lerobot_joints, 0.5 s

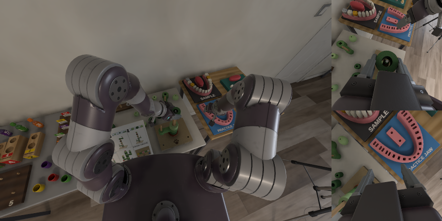R joints 22 -8 64 98 -27 0 26, 408 -327 239, 40 -16 -90, -35 -94 1, 78. L joints -29 16 18 127 -53 -30 20, 376 -86 311, 30 -62 -72, -91 -42 -2, 57. Torso joints 750. Base. Head -4 57. Camera 11 -6 893, 55 -4 -84, -7 -100 0
{"right_j1.pos": 21.5, "right_j2.pos": -8.0, "right_j3.pos": 64.4, "right_j4.pos": 97.9, "right_j5.pos": -26.7, "right_j6.pos": 0.3, "right_j7.pos": 25.7, "right_grip.pos": 83, "left_j1.pos": -28.8, "left_j2.pos": 16.1, "left_j3.pos": 18.4, "left_j4.pos": 126.7, "left_j5.pos": -52.7, "left_j6.pos": -30.2, "left_j7.pos": 20.3, "left_grip.pos": 60, "t1.pos": 750.5, "forward.pos": 0.0, "left.pos": 0.0, "turn_left.pos": 0.0, "pan.pos": -4.2, "tilt.pos": 56.7}

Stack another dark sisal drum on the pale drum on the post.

{"right_j1.pos": 21.5, "right_j2.pos": -7.9, "right_j3.pos": 64.2, "right_j4.pos": 97.9, "right_j5.pos": -26.7, "right_j6.pos": 0.3, "right_j7.pos": 25.7, "right_grip.pos": 83, "left_j1.pos": -28.7, "left_j2.pos": 29.8, "left_j3.pos": 30.7, "left_j4.pos": 116.7, "left_j5.pos": -36.9, "left_j6.pos": -41.6, "left_j7.pos": 1.0, "left_grip.pos": 50, "t1.pos": 750.3, "forward.pos": 0.0, "left.pos": 0.0, "turn_left.pos": 0.0, "pan.pos": -4.2, "tilt.pos": 56.7}
